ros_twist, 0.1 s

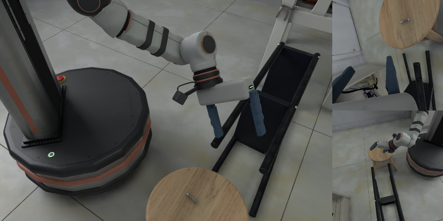R 388 -324 408, 13 -65 -75, -62 54 -58, 96. Camera 183 -688 912, 13 67 -73, 98 -20 -1

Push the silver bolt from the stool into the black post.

twist: {linear: {x: -0.115, y: -0.133, z: -0.012}, angular: {x: -0.54, y: 0.44, z: 0.82}}
gripper: {position: 0.096}
